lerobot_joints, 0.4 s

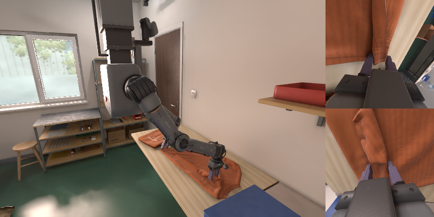R joints 28 5 -4 43 -25 -78 -71, 518 -249 833, -14 -1 -99, 98 11 -14, 47. L joints 57 8 -132 26 -64 39 33, 397 265 828, -50 -7 -86, -86 -10 51, 38. Torso joints 632. Base. Camera -182 -924 1587, 42 87 -27, 90 -44 -2
{"right_j1.pos": 27.5, "right_j2.pos": 4.6, "right_j3.pos": -3.7, "right_j4.pos": 43.3, "right_j5.pos": -25.0, "right_j6.pos": -77.7, "right_j7.pos": -71.5, "right_grip.pos": 50, "left_j1.pos": 57.5, "left_j2.pos": 8.0, "left_j3.pos": -131.9, "left_j4.pos": 25.5, "left_j5.pos": -64.2, "left_j6.pos": 39.5, "left_j7.pos": 33.4, "left_grip.pos": 40, "t1.pos": 631.7, "forward.pos": 0.0, "left.pos": 0.0, "turn_left.pos": 0.0}

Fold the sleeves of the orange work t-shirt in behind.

{"right_j1.pos": 31.0, "right_j2.pos": 4.6, "right_j3.pos": -5.5, "right_j4.pos": 38.4, "right_j5.pos": -23.0, "right_j6.pos": -72.9, "right_j7.pos": -72.4, "right_grip.pos": 50, "left_j1.pos": 57.6, "left_j2.pos": 6.6, "left_j3.pos": -134.7, "left_j4.pos": 22.5, "left_j5.pos": -61.5, "left_j6.pos": 41.7, "left_j7.pos": 34.6, "left_grip.pos": 40, "t1.pos": 631.6, "forward.pos": 0.0, "left.pos": 0.1, "turn_left.pos": 0.0}
